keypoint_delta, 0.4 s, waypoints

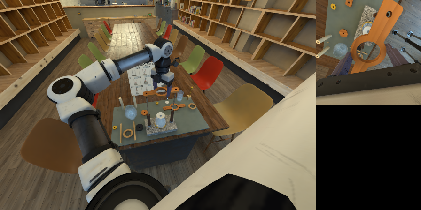R 20 385 479, 0 100 0, 77 0 -64, 82. Base. Head -32 46. Camera 1464, 0 72 69, 100 0 0

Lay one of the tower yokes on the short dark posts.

R500625500507500495492500507
